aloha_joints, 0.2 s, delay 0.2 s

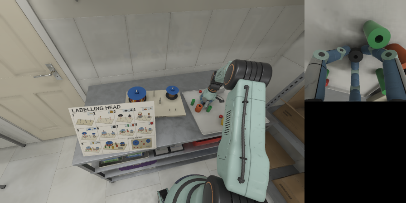R joints 31 56 74 3 46 -119, 523 -321 859, 0 0 -100, 7 100 0, 25, tips 0 -20 146, 18 11 146, -18 10 146. Torso joints 316. Base. Head -12 50. Camera 44 194 1564, 63 -14 -76, -21 -98 0
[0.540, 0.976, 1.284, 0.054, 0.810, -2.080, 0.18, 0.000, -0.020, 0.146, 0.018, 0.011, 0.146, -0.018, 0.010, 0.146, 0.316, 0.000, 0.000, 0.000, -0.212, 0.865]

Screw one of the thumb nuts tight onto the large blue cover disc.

[0.527, 0.885, 1.314, 0.050, 0.869, -2.071, 0.07, 0.000, -0.013, 0.144, 0.009, 0.006, 0.142, -0.008, 0.004, 0.142, 0.316, 0.000, 0.000, 0.000, -0.212, 0.865]
